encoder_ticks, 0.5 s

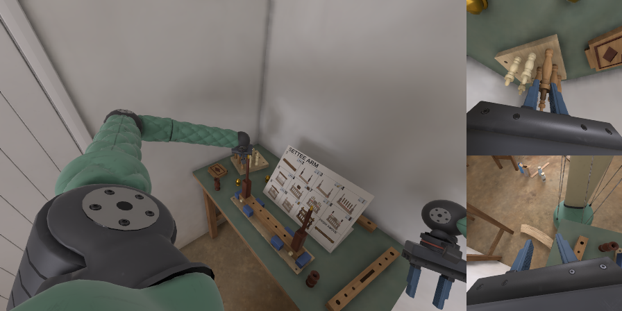R joints 87 35 -108 106 113 -100 47, 590 -131 249, -62 -26 -74, -39 92 0, 46. L joints 53 74 -77 94 44 -55 76, 762 699 136, 42 34 -84, -62 78 0, 21. Torso joints 821. Base. Camera 122 69 833, 53 59 -62, 74 -67 0
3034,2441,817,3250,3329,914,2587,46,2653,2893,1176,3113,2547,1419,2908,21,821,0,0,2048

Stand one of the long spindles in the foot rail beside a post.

3034,2442,817,3250,3329,914,2587,46,2671,2914,1195,3148,2574,1385,2885,0,822,0,0,2048
